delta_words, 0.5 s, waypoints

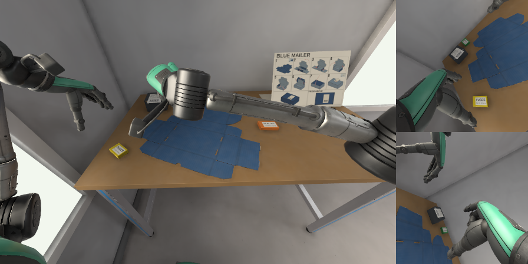R -100 171 378, -5 71 71, -62 -58 53, 72, tips 15 -12 123, 15 105 124, 6 43 74, -10 40 66, -21 39 60. L -327 222 351, 0 100 0, -18 0 -98, 96, tips 15 12 123, 21 -106 124, 4 -106 125, -13 -107 122, -28 -104 102. Base. Camera 419, -2 65 76, 100 3 0

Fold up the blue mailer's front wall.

R right 37 down 53 near 51 tipnear 29 cw 27 tipleft 14 close 1t500500500i500500501m500500500r500500500l500500500 L right 0 B500500500
